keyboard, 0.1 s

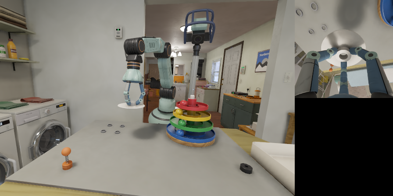R -70 122 604, -4 100 -9, 62 -4 -78, 35, tips 0 -27 146, 21 12 147, -22 12 146. Base. Camera 321, 0 17 99, 100 -2 0

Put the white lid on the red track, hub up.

> d20 r14 w3 q2 x15
